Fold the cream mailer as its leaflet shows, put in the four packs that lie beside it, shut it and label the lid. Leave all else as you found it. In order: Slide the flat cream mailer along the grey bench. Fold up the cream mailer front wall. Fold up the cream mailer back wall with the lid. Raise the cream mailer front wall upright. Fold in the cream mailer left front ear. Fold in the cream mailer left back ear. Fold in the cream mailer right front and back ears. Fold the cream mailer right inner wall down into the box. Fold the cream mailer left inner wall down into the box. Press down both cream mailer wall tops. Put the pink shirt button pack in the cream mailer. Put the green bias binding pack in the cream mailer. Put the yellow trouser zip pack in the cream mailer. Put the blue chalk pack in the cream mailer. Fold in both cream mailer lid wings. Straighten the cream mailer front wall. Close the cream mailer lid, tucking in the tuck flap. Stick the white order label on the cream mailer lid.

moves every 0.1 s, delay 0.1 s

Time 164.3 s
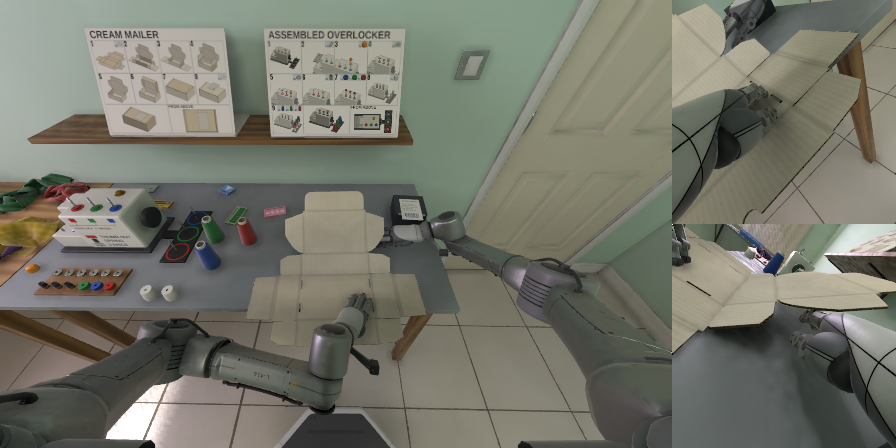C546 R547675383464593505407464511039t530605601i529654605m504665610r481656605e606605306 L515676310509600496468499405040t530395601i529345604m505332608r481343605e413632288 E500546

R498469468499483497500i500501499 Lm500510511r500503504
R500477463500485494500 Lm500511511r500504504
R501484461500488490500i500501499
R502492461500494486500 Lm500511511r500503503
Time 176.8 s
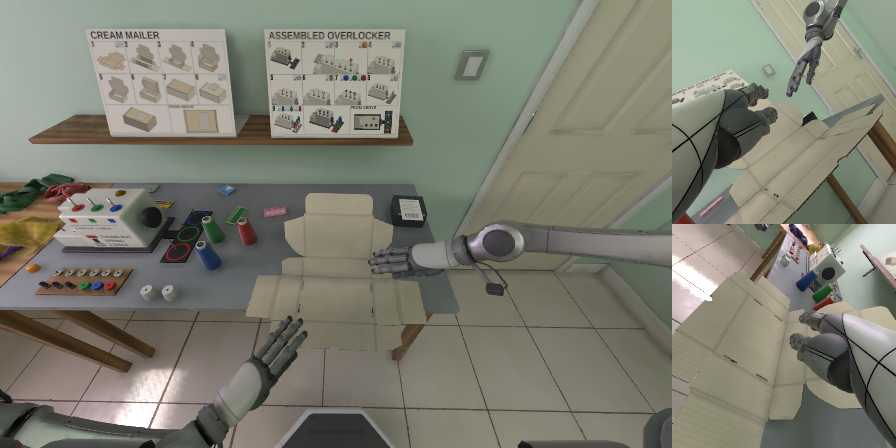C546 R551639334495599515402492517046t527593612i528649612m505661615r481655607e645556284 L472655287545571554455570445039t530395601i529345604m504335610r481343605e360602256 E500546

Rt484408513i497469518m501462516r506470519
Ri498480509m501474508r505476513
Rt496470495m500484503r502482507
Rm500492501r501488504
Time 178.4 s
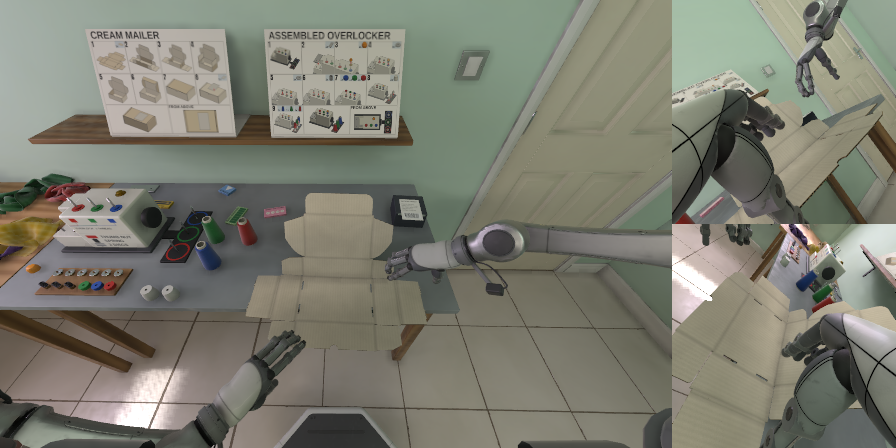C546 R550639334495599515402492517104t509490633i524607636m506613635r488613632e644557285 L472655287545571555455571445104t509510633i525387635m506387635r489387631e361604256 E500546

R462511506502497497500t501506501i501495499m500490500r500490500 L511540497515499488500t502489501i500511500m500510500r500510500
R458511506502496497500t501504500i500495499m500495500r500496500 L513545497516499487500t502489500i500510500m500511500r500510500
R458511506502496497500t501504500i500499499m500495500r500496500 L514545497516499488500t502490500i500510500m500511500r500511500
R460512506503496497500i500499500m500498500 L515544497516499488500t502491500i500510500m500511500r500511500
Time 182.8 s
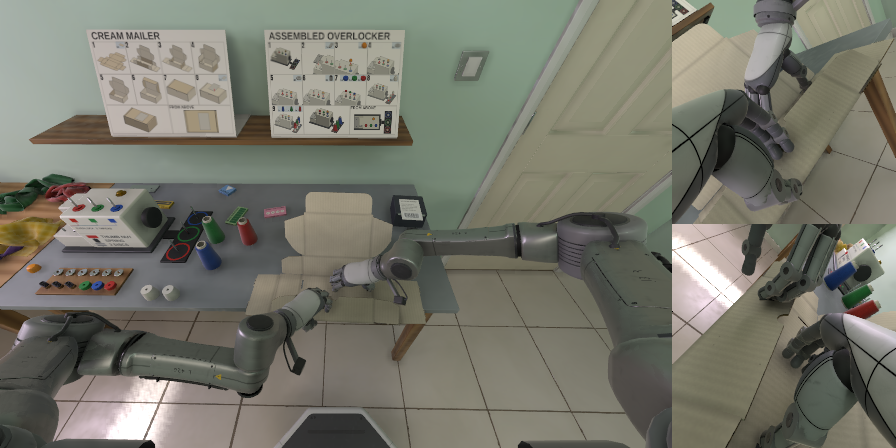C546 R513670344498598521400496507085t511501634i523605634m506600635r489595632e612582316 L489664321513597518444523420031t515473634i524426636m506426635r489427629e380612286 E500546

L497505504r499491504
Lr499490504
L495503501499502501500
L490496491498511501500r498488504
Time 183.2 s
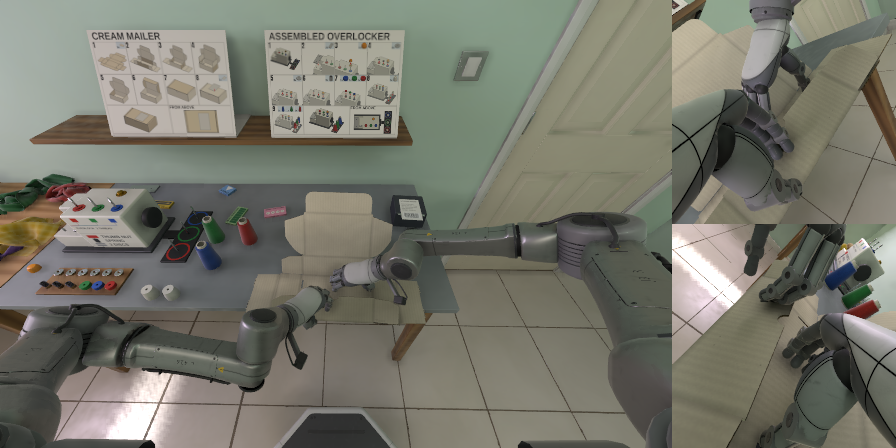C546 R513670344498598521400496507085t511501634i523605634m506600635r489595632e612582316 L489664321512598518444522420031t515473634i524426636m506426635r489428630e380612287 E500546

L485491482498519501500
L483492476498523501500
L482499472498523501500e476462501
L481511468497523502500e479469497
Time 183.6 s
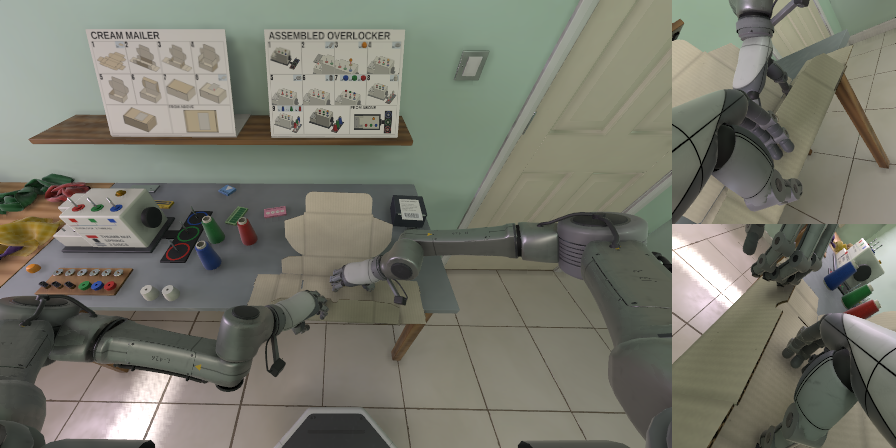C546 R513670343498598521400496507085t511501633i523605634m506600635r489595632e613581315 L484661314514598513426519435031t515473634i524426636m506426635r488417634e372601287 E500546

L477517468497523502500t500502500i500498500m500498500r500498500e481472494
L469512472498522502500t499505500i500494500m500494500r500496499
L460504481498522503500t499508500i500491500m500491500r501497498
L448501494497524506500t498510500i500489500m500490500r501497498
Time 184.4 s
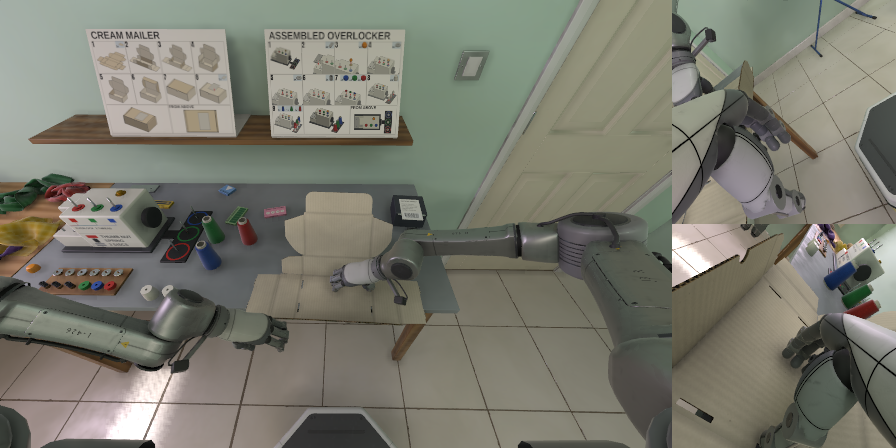C546 R513670343498598521400496507085t511501633i523605634m506600635r489595632e613581315 L449665301507600501400507497065t512489634i524408636m506408635r488407631e358557287 E500546

L486501503t499509499i500491500m500491500r500492500
hold
hold
Lt500501500
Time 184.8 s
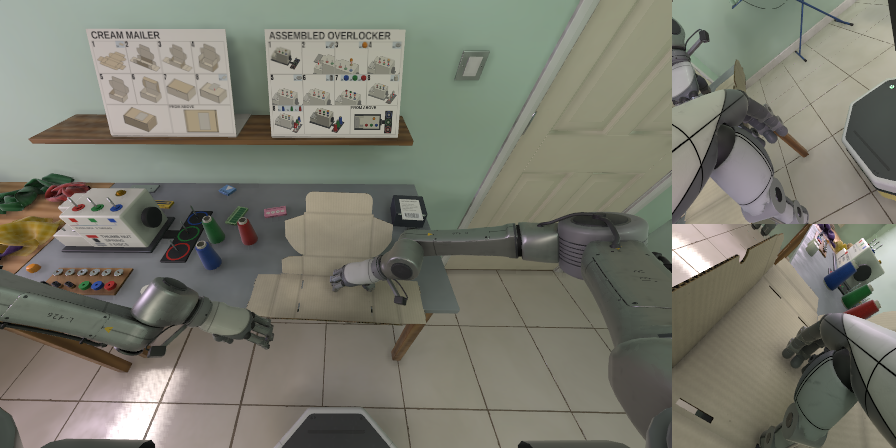C546 R513670343498598521400496507085t510501633i523604634m506600635r489595632e613581315 L443665302507600500400507502085t510499634i524398636m506398635r488398631e358554288 E500546

hold
L501501500
L501501501
hold
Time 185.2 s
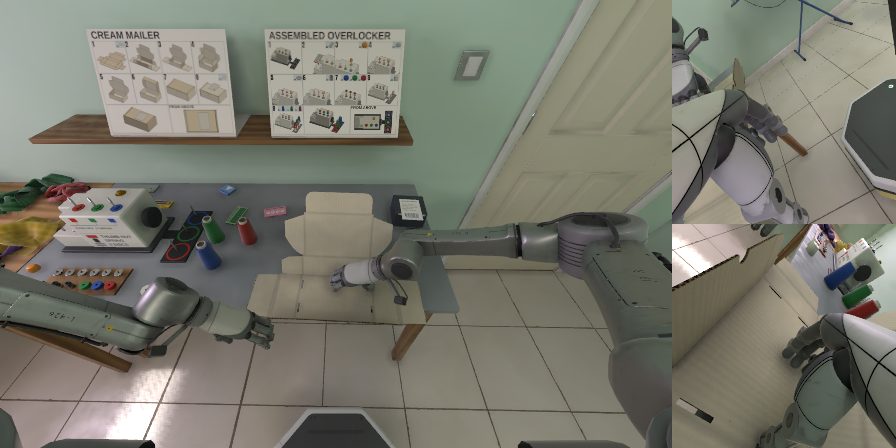C546 R513670343498598521400496507085t511501633i523604634m506600635r489595632e613581315 L443665302506600499400506501087t510500634i524397636m506397635r488398631e359554288 E500546

L500500500
hold
L500500500
L502500515
L504499536
L511499548
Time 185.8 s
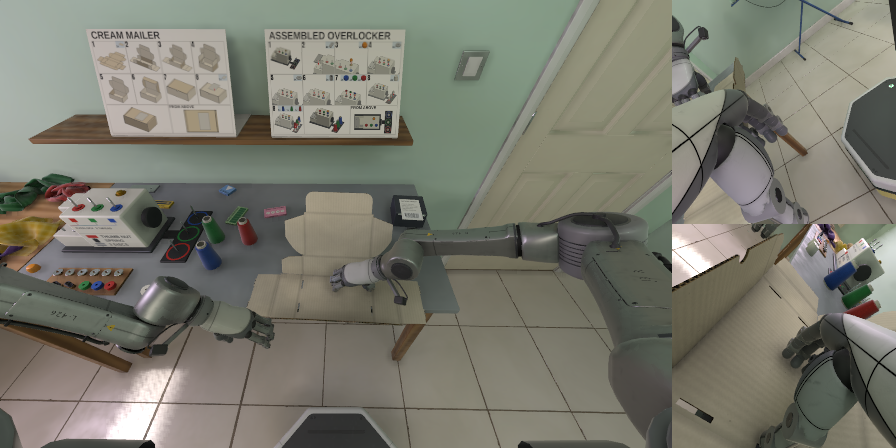C546 R513670343498598521400496507085t511501633i523605634m506600635r489595632e613581315 L443665305506600500400506501087t510500634i524397636m506397635r488398631e360554290 E500546

L518499548
L527498541r500499500
L534497534
L540498519
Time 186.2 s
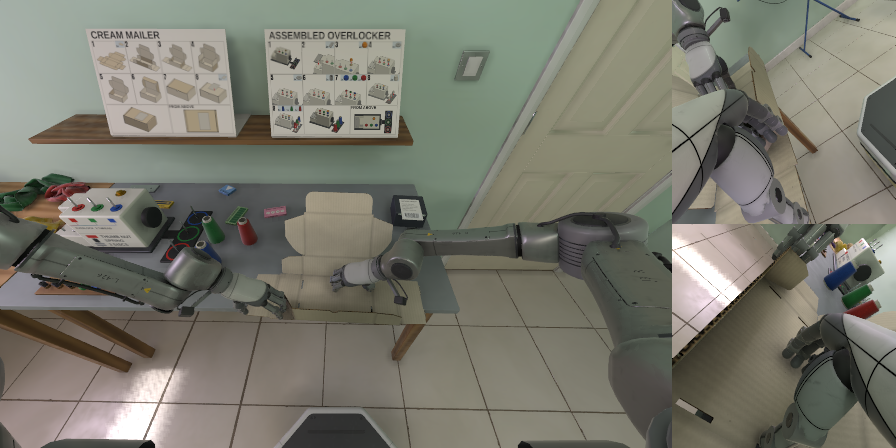C546 R513670343498598521400496507085t510501633i523604634m506600635r489595632e613581315 L452665325506600499400506502086t510500634i524397636m507398635r489398631e372553307 E500546

L543499504
L538499488
L529499477
L518500479i501498499
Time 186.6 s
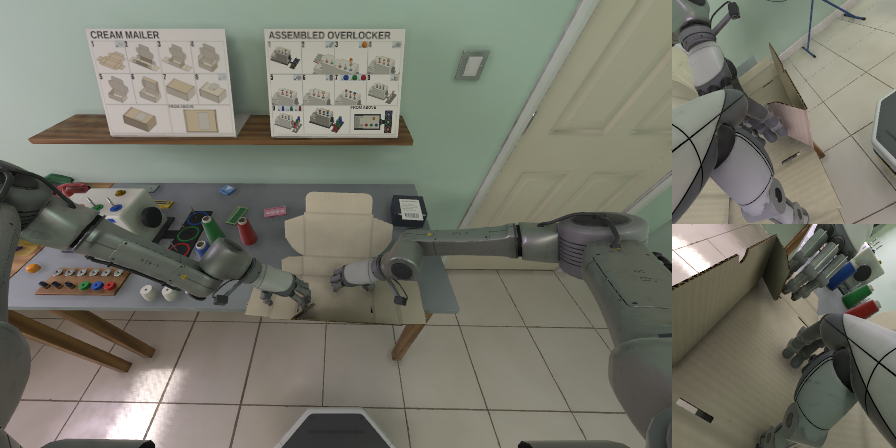C546 R513670343498598521400496507085t511501633i523605634m506600635r489595632e613581315 L466664327505600499400506501086t510500634i524399636m506397635r489397631e379555313 E500546

L507500489
L501500497
hold
Li501499500
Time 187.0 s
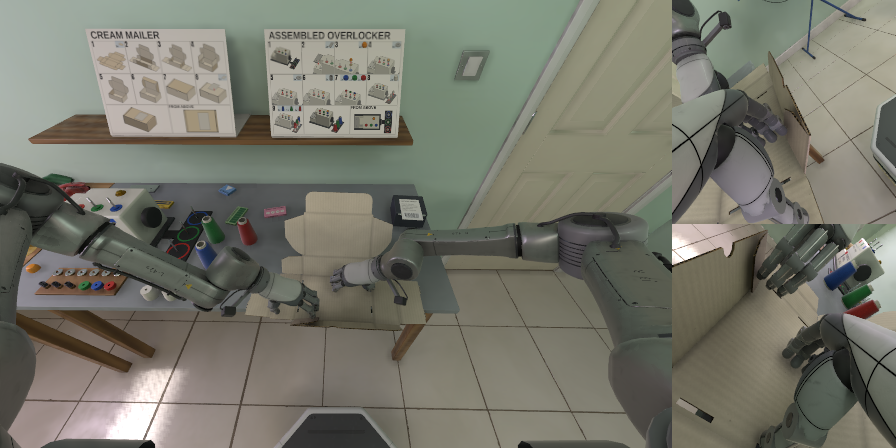C546 R513670343498598521400496507085t511501633i523605634m506600635r489595632e613581315 L471664322506600499400506501086t510500634i524398635m506397635r489397631e379558313 E500546

hold
hold
L500500499i501499500
hold
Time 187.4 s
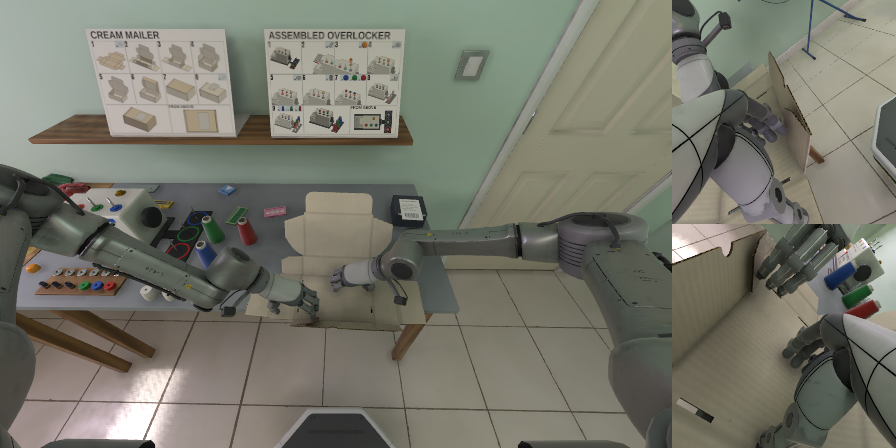C546 R513670343498598521400496507085t511501633i523605634m506600635r489595632e613581315 L471664322506600499400506501086t510500634i525398635m506397635r489397631e379558313 E500546

hold
L501501497
L498501498i502499500
L483500511
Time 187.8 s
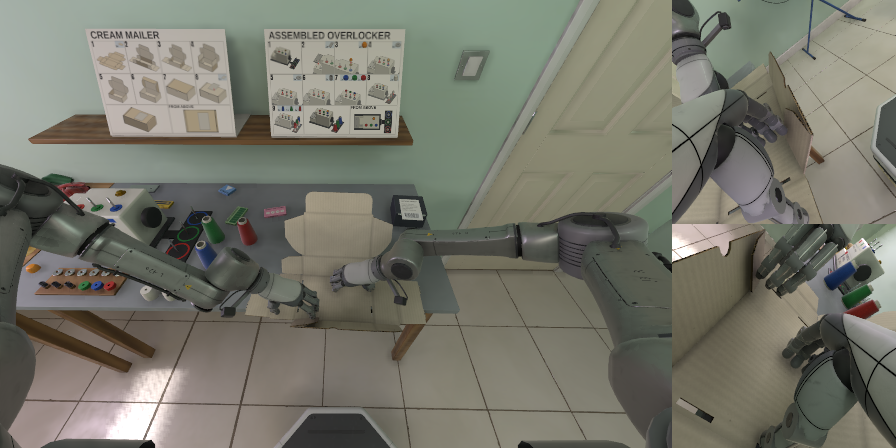C546 R513670343498598521400496507085t511501633i523605634m506600635r489595632e613581315 L471664321506600499400506501086t510500634i525398635m506397635r489397631e379559313 E500546

L465499526
L452499527
L447500523i499501500
L448501527e487490488
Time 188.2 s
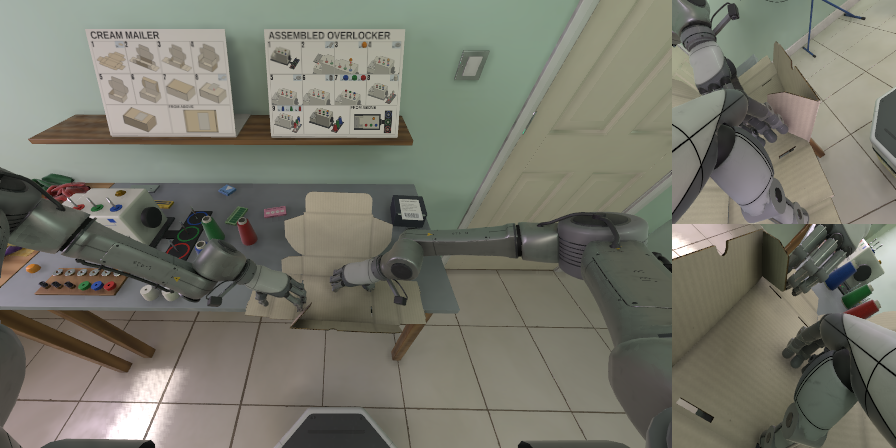C546 R513670343498598521400496507085t511501633i523605634m506600635r489595632e613581315 L459664329506600500400506501087t510500634i527397635m506397635r489397631e375554309 E500546

L454501536
L463501545500500501500i499500500
L472500552i499500500
L484501556
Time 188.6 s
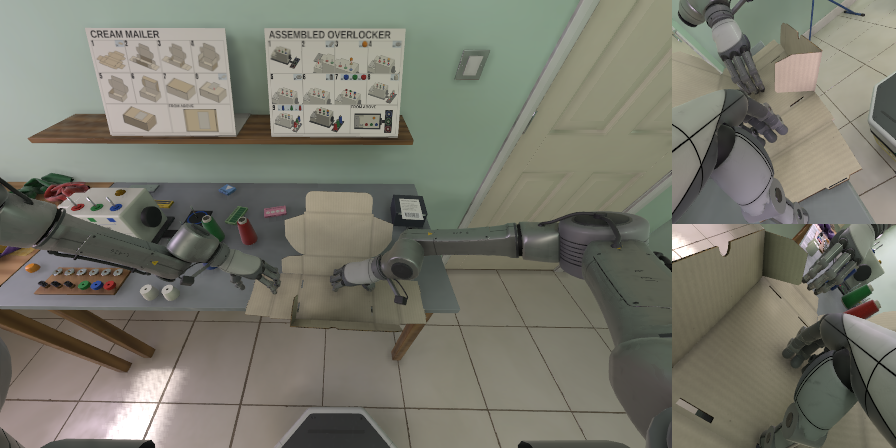C546 R513669343498598521400496507085t511501633i523605634m506600635r489595632e613581315 L438664346506600500400506502087t510500634i525397635m506397635r489397631e374550308 E500546

Re493503503 L495501558e526514523
L507500551e528516523
L514500539
L522501516
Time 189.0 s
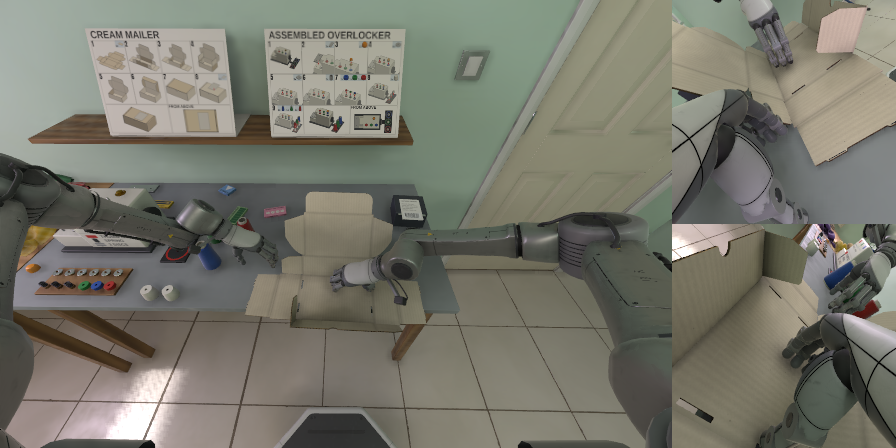C546 R513670343498598521400496507085t511501633i523605634m506600635r489595632e613581314 L437665367506600499400506502087t510500634i525397635m506397635r489397631e385556317 E500546

L526501495
L521500474
L514499461
L515499455i501500500
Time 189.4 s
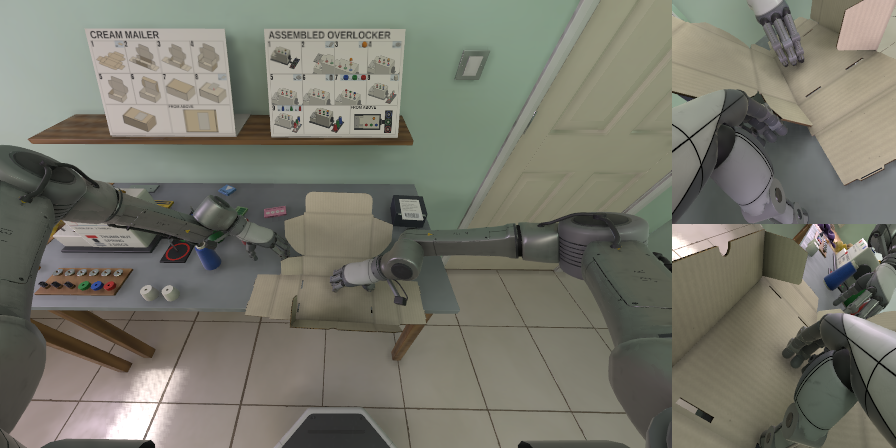C546 R513670343498598521400496507085t511501633i523605634m506600635r489595632e613581314 L445665364505600500400505501086t510500634i524398635m506397635r489397631e383554316 E500546

L522498456
L532497465
L539497475
L543498490
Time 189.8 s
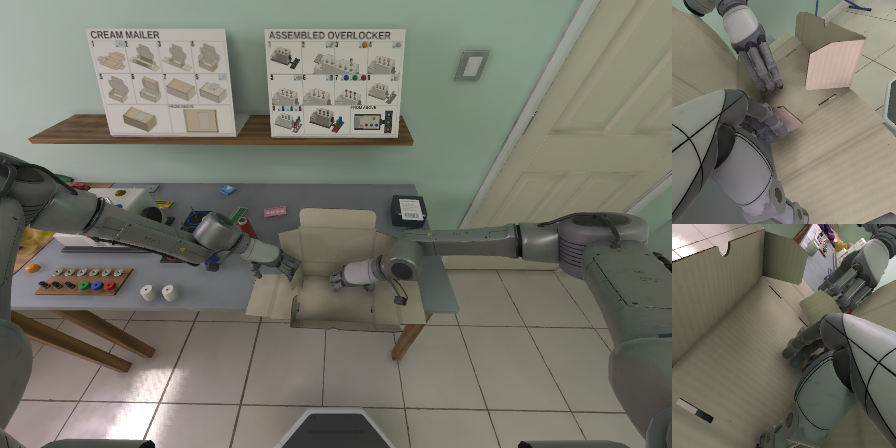C546 R513670343498598521400496507085t511501633i523605634m506600635r489595632e613581315 L454664349505600500400505501086t510500634i525398635m506398636r489397631e381553314 E500546

L541500504
L533501517
L524502523r499498500
L513501517r499498500
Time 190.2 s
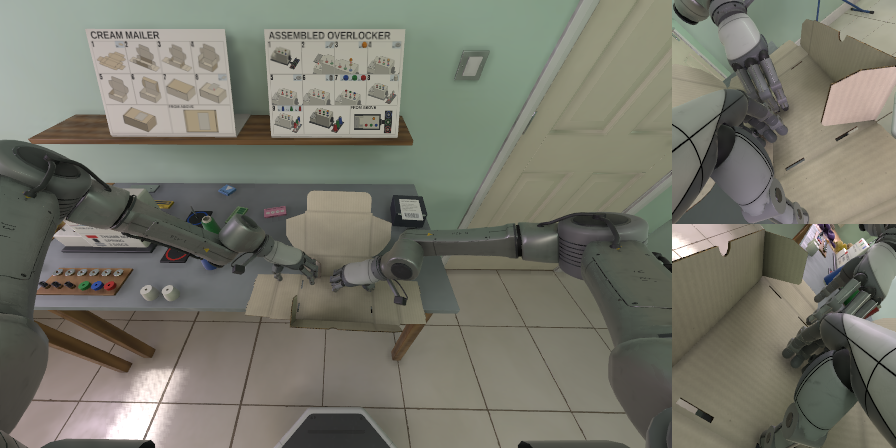C546 R513670343498598521400496507085t511501633i523605634m506600635r489595632e613581315 L471664351505600499400505501086t510500634i525398635m506397635r489398631e392555323 E500546

Lr499498500
hold
hold
L480496490r500499499
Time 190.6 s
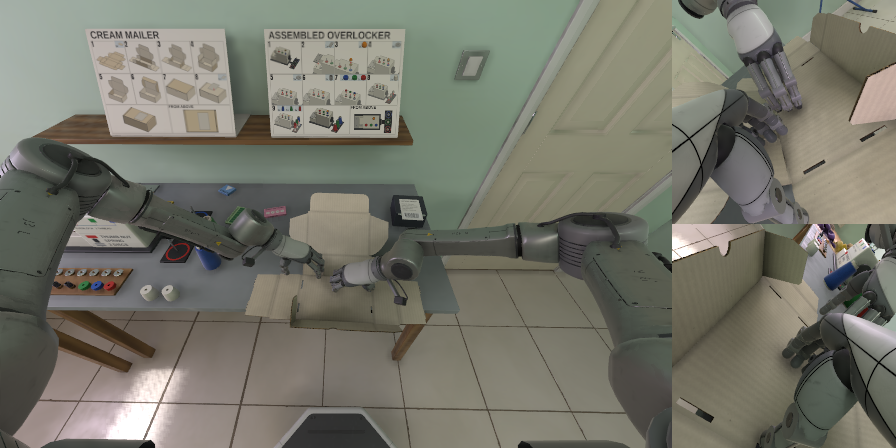C546 R513670343498598521400496507085t511501633i523605634m506600635r489595632e613581315 L473665354506600500400506501086t510500634i525398635m506397635r488396632e394556323 E500546

L461492480t500498500i500502500m500502500r500501500
L453489480t501495500i500506500m500505500r500505500
L458485485t501491500i500509500m500508500r500508500
L474475486t502490500i500511500m500510500r500510500
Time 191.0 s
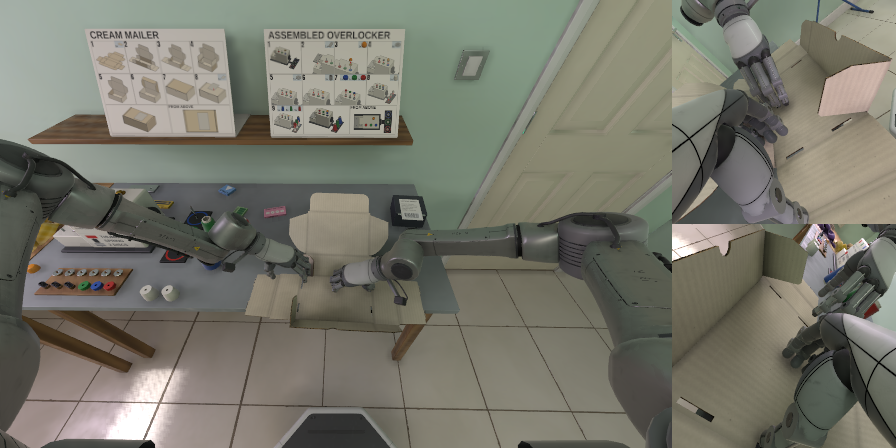C546 R513670343498598521400496507085t511501633i523605634m506600635r489595632e613581315 L459661347506600500400506501080t511497634i525402635m506401635r488399631e380550314 E500546

L495465483t502489500i500511500m500511500r500511500
L517462483t502489500i500511500m500511500r500511500
R503509500 L534466485t502489500i500511500m500511500r500511500
R502503500m500501500r500506500 L548478489502500502500t502490500i500511500m500511500r500511500
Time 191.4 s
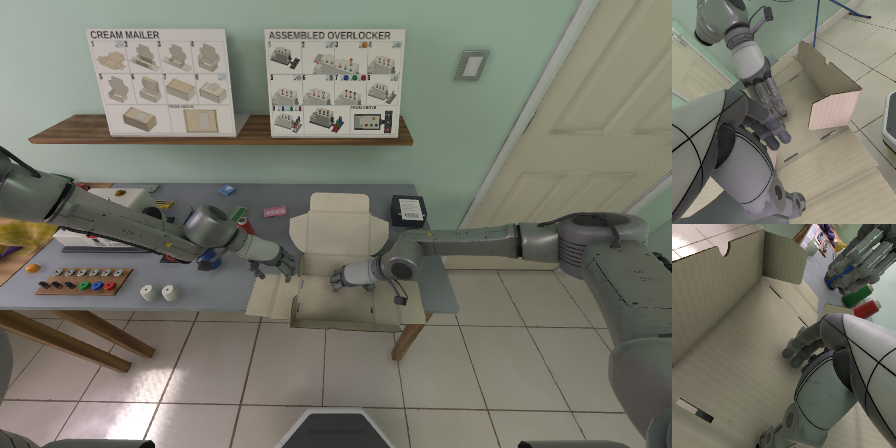C546 R513670343498598521400496507085t511501633i523605634m506600635r489595632e613581315 L459647341506600500400506501052t513484634i525416635m506414635r488413631e380538313 E500546

R505497500500501496500e497494504 L555489494505500503500t501491500i500505500m500505500r500510500
R518497499e508489498 L556500496507500503500t500498500i500504500m500505500r500505500
R533497497t500499500i501496501m500501500r500502500e519486490 L553510496507500502500t500498500m500504500r500504500
R541498494e525485485 L544526495505500501500m500501500
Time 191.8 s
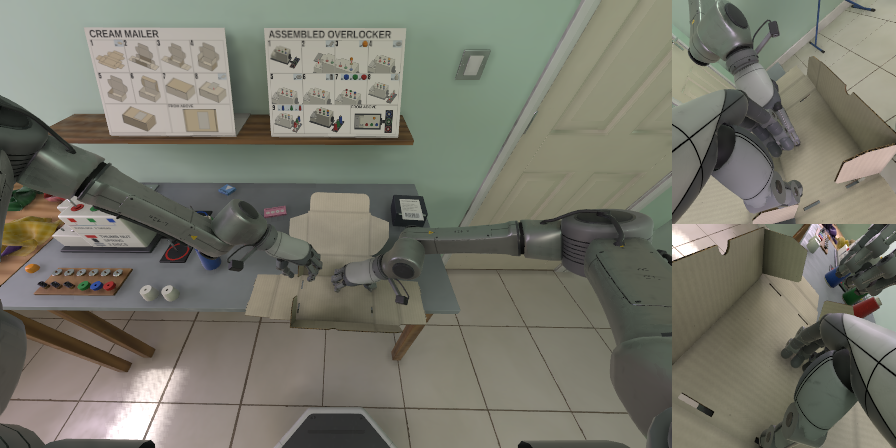C546 R516669342500598520400498508084t511502634i525603635m506600635r489601632e615579313 L479644338502600506400502501036t514475634i525423635m506422635r488423631e391535320 E500546

R539499495i500498500 L531540496t501488498i499507499m500503499
R524500497 L517546499t500499500i500501500m500501500
R508500499i500501500 L507546499t500497500i500502500m500502500
Ri500501500 L501541499t499504501i500497500m500500501
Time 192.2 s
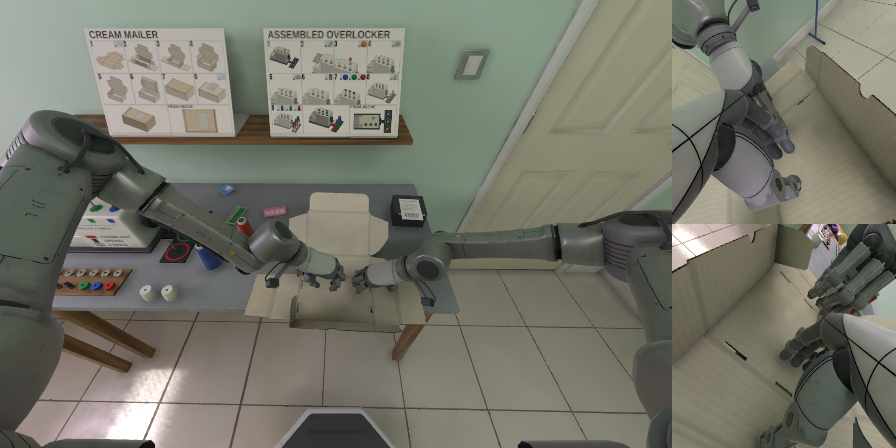C546 R530669341501598521400499508084t510501634i525600635m506601635r489602632e623574308 L492658338500600509400500501025t515469633i525429635m506426635r489425631e402550328 E500546

R500496497t500503500i500498500m500498500r500499500 L499535499i500498500
R509481489497500499500t501506500i500494500m500495500r500496500 L499520499m500499500
R517465480493500501500t501509500i500491500m500492500r500492500
R521463469492500506500t502510500i500489500m500490500r500490500 Lt500501501
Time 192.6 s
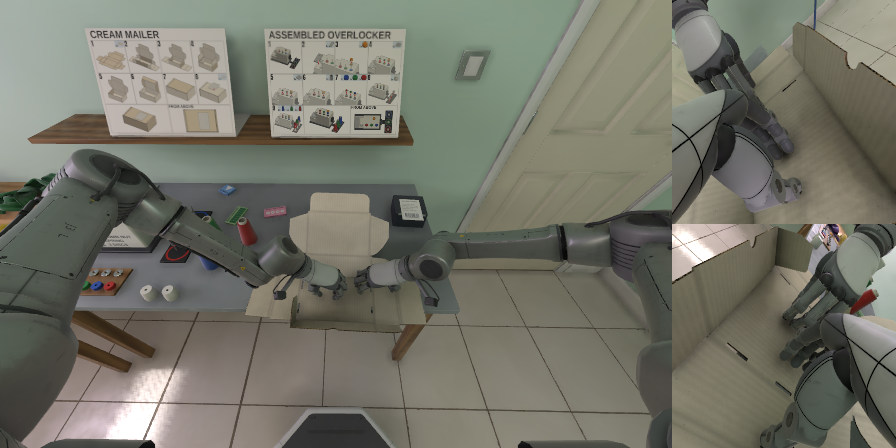C546 R534664339502598518400500508077t511505634i525597635m506598635r489599632e629569305 L494669338501599510400501501030t515473634i525427634m506425636r489425631e403563328 E500546

R520470459492499511500t502511500i500489500m500489500r500489500 Li501497502
R518479452492499514500t502511500i500489500m500489500r500489500 Lm500501500
R516484448492499516500t502510501i500489500m500489500r500489500 Lt500495499i500499500m500502499
R513492445494499516500t501509501i500489500m500489500r500489500 Lt501492498i500501500m500503499
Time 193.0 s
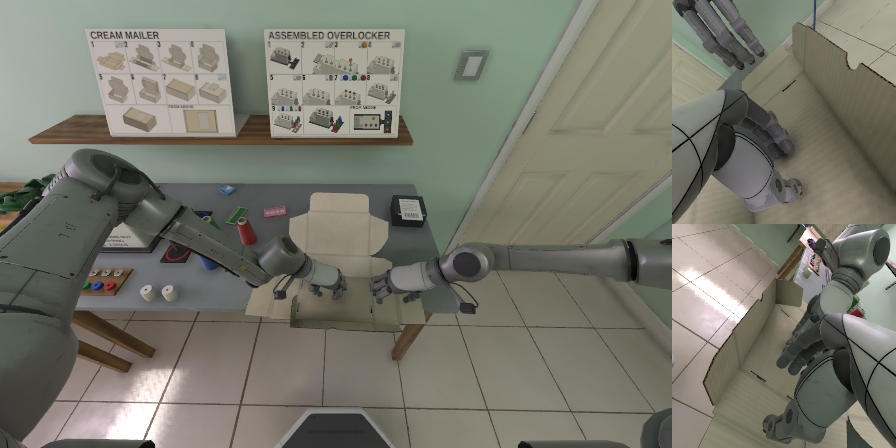C546 R540653324489599508401488507053t513516634i525585635m506586635r489587632e640568290 L494669339501599510400501501030t515473634i524429635m506425635r489425631e403562328 E500546

R510501444497500516500t501509500i500489500m500489500r500489500 Lt500494499i500500501m500501500
R506511448499500516500t502509500i500489500m500489500r500489500 Lt500493499i500501500
R504520456500500515500t502510500i500489500m500489500r500489500 Lt501492499i500502500
R500535473501500512500t502510500i500494500m500495500r500494500 Lt500493499i500501500
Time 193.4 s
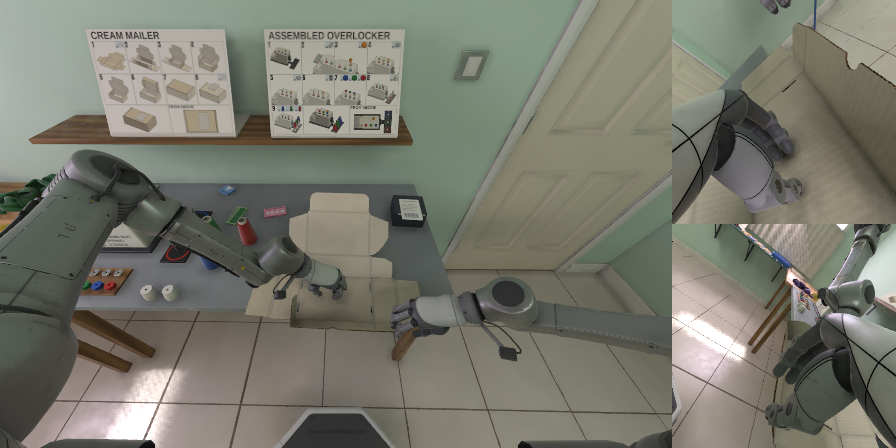C546 R544652302467594503406467508028t515527634i525571636m506572636r489573632e650578261 L493669339501599510400501501029t515473634i524428635m506427635r489425631e403563328 E500546

R499544490501500509500t501508500i500495500m500494500r500494500 Lt500495500i500500501
R498532499500501505500t501504500r500496500
R499512500500501502500t500502499i500497499m500498499 Lt500496500
R499501500t501510497i499493498m500496499
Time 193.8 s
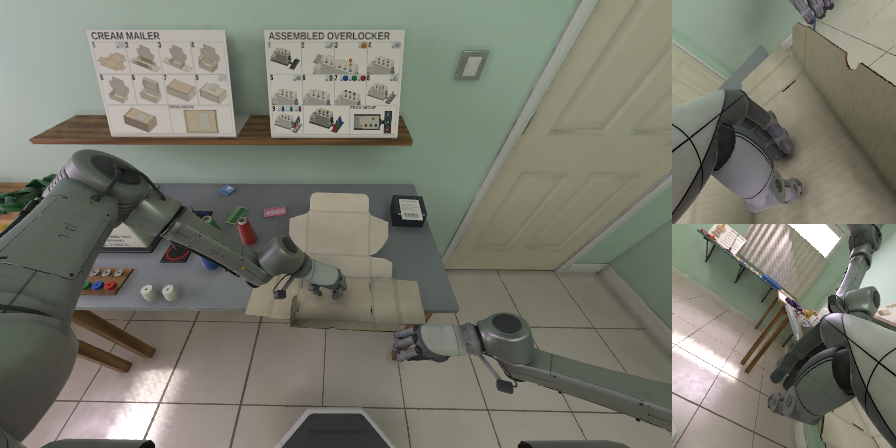C546 R543667295454589503412454508009t516538634i525563636m506563636r489564632e646596246 L493669339501599510400501501029t515473634i524428635m506427635r489425631e403562328 E500546

Rt500501500i499500500m500499500 Lt500497500i500499501m500499500
Ri500502501 Lt500498500i500498501
hold
R499500501
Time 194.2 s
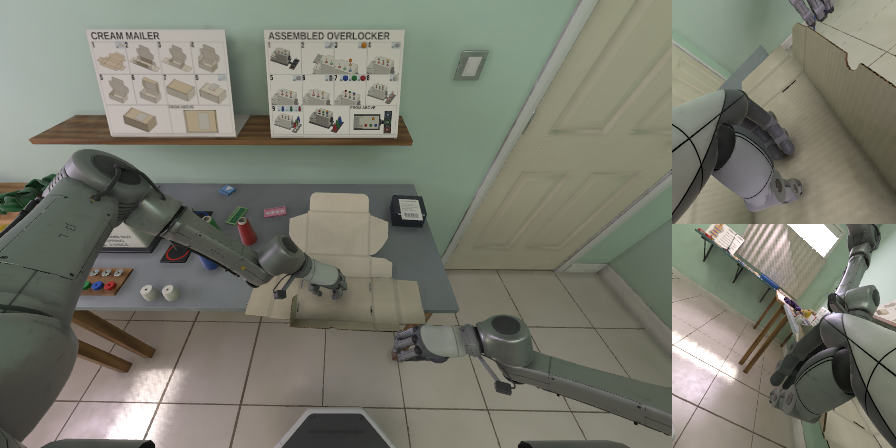C546 R543667295454588504412453508005t517541634i524561635m506562635r489563632e646596246 L493669339501599510400501501030t515473634i524429635m506426635r489425631e403562328 E500546

hold
R499499501
Lt500499500
hold
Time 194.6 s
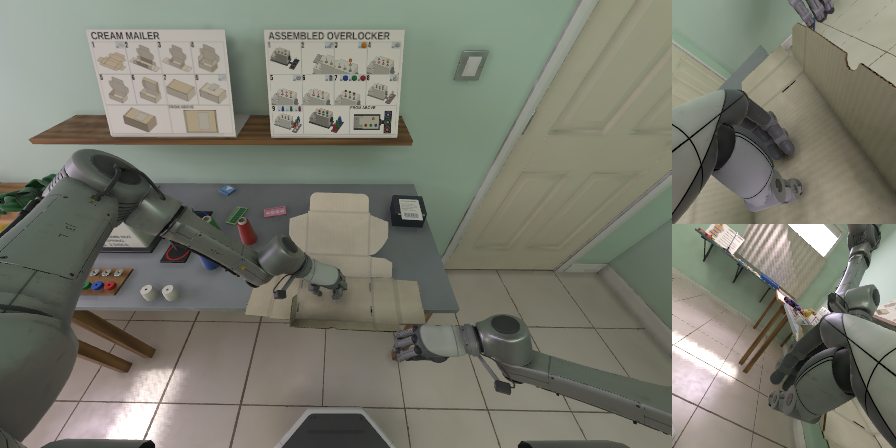C546 R543667296454589504412454508007t517539634i525562636m506562635r489563632e646596246 L493669339501599510400501501030t515473634i524429635m506426635r489425631e403562328 E500546

hold
R499498517
R498497533
R492498541
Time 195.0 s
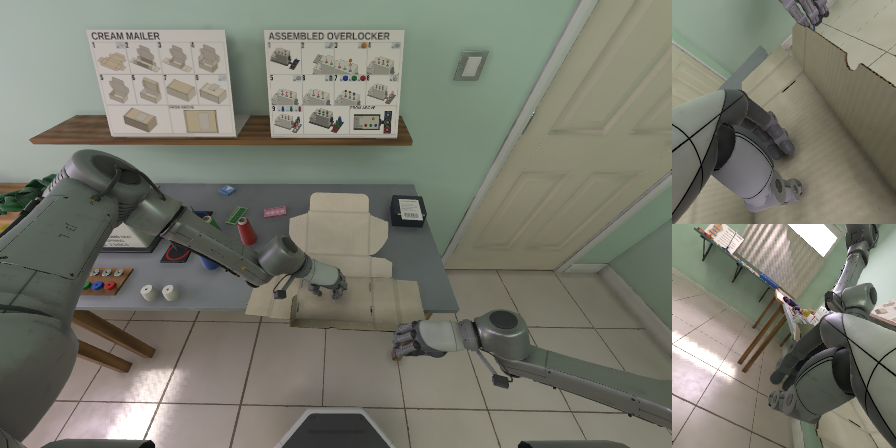C546 R543666300454589504412453507007t517539634i525562636m506562635r489563632e646596248 L493669339501599510400501501030t515474634i524429635m506426635r489425631e403563329 E500546

R486498540
R481498538
R478498536
R475498533r500501500
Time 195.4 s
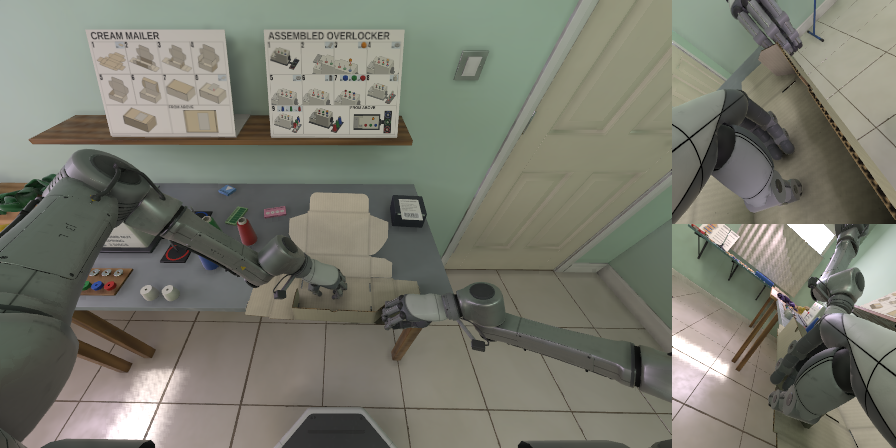C546 R537666316453588504412453507007t517539634i525562636m506562635r489562631e641600261 L493669339501599510400501501030t515474634i524429635m506426635r489425631e403562328 E500546

R473497527
R469499515
R466500503m500502500
R468501490m500501500
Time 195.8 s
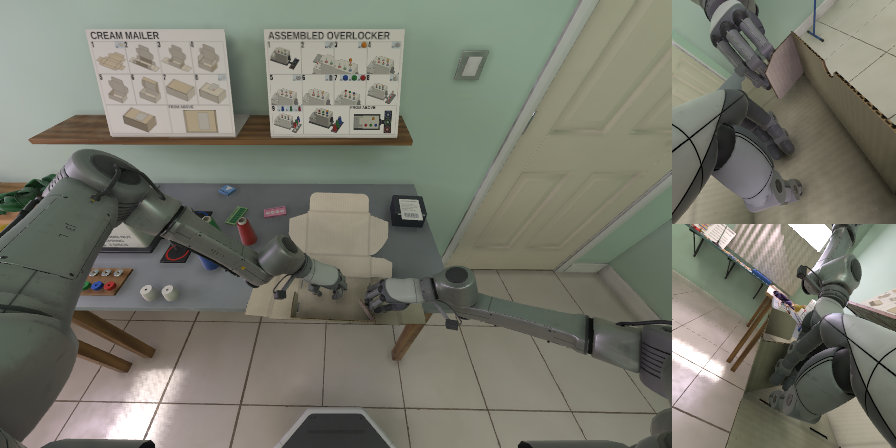C546 R526665325454589504412453508006t517539634i525560635m506562635r489563631e634603274 L494669339501599510400501501030t515474634i524429635m506426635r489425631e403562328 E500546

R473501483
R485501486i501503500
R497499495
R518498506
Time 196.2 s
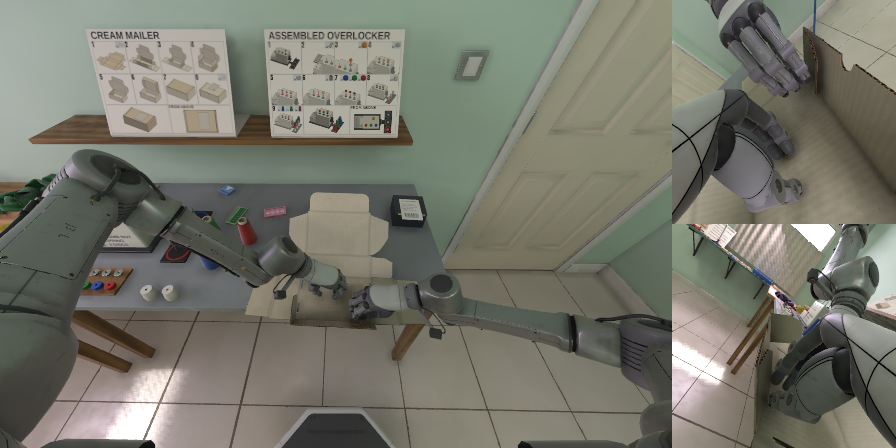C546 R517666321454589504412454508008t517539634i525563635m506563635r489563631e631605278 L494669339501599510400501501030t515474634i524429635m506426635r489425631e403562328 E500546

R536498512
R547499509e516492476
R547501505
R545502513i499499500
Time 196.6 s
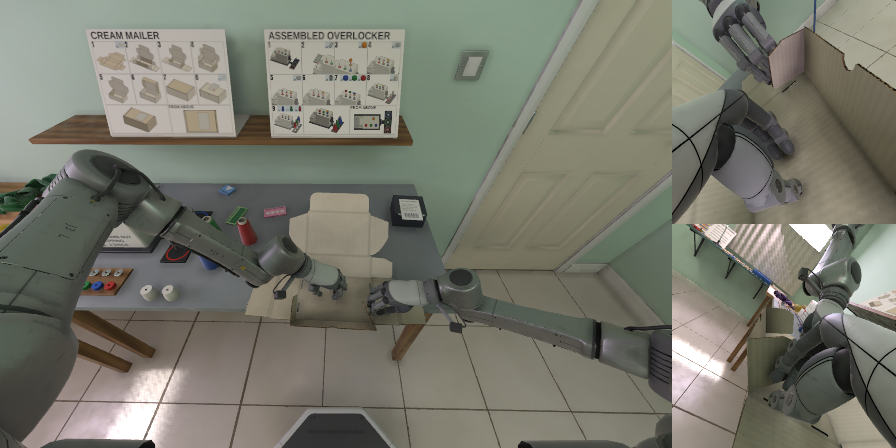C546 R532665324454589504412454507008t517539634i525564635m506563635r489563631e636603272 L494669339501599510400501501030t515473634i524429635m506426635r489425631e403563328 E500546

R542502526
R538501538
R533501545
R526501548500505499500
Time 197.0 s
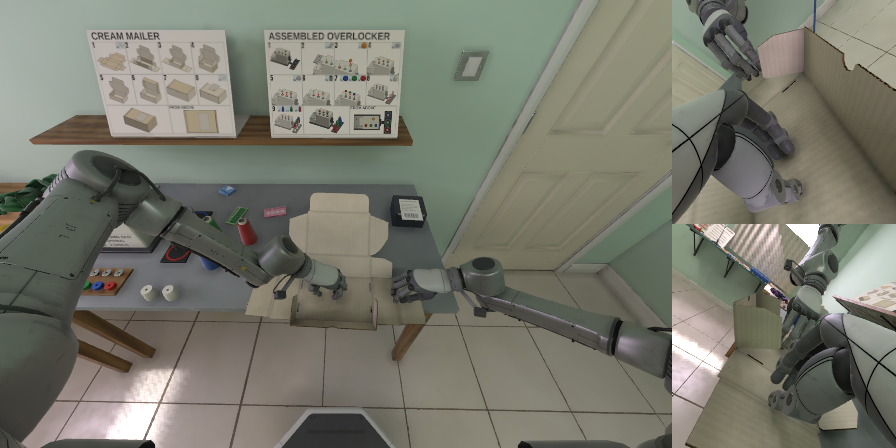C546 R551666338453588504412453507008t517539634i525563635m506563635r489563631e637600272 L494669339501599510400501501030t515474634i524429635m506426635r489425631e403563328 E500546

R520500548500511499500
R512500547500520499500
R504500547500527499500
R497501544501530499500
